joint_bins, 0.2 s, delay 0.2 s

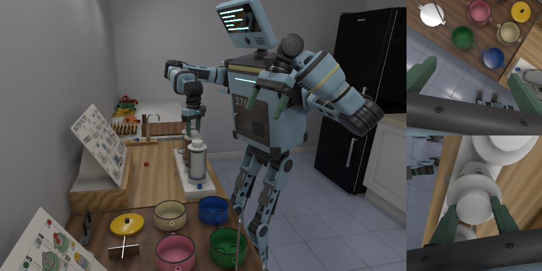R joints 111 25 -102 112 -84 80 163, 378 -66 247, -1 -1 -100, 97 24 -1, 49. L joints 80 71 -27 122 -93 110 -138, 396 392 455, 44 -1 -90, 0 -100 1, 110. Torso joints 501. Base. Camera 984 965 654, -51 -79 -33, -84 54 1

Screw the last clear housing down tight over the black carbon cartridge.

125 128 129 128 126 129 83 139 128 128 128 128 128 128 128 255 128 128 128 128
